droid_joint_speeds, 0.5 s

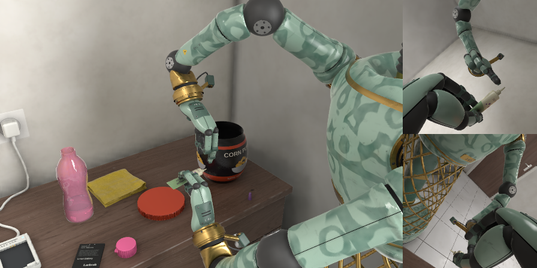R joints 130 -13 -26 88 -126 86 23, 363 -148 197, 0 0 -100, -48 88 0, 15, tips 12 20 104, 13 59 106, 6 37 62. L joints 56 -1 51 51 -93 87 -4, 403 -111 156, 48 -88 1, -2 -2 -100, 3, tips 12 -32 105, 17 -48 106, 3 -47 105. Torso joints 542. Camera 363 538 599, 1 -89 -46, -100 -1 0

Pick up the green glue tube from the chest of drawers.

[0.21, 0.20, -0.25, 0.95, 0.42, -0.46, -0.19, 0.81, 0.000, 0.000, 0.000, 0.000, 0.000, 0.000, 0.000, 0.000, 0.000, -0.03, 0.00, 0.00, 0.05, 0.07, -0.05, 0.23, 1.00, 0.000, 0.000, 0.000, 0.000, 0.000, 0.000, 0.000, 0.000, 0.000, 0.000]
